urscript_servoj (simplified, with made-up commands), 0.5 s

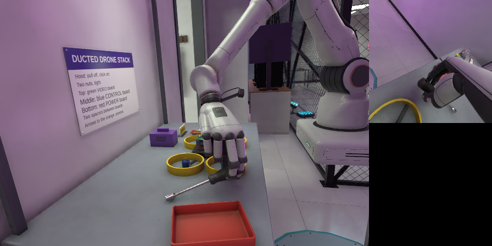R joints -23 25 113 32 66 -145, 435 313 926, -1 4 -100, -43 90 4, 32, tips 22 40 177, 34 92 178, 9 93 178, -15 61 80, -31 59 72. Torso joints 562. Base. Camera 383 887 1215, 28 -93 -25, -96 -27 -8
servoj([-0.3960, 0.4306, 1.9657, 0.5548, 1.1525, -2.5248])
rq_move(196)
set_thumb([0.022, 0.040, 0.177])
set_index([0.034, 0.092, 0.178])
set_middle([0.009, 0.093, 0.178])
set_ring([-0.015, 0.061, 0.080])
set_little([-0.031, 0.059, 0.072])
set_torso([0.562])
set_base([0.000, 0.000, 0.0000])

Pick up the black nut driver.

servoj([-0.3984, 0.3101, 1.8733, 0.4028, 1.3346, -2.4067])
rq_move(225)
set_thumb([0.022, 0.044, 0.175])
set_index([0.033, 0.089, 0.178])
set_middle([0.008, 0.093, 0.177])
set_ring([-0.014, 0.059, 0.084])
set_little([-0.030, 0.057, 0.077])
set_base([0.000, 0.000, 0.0001])
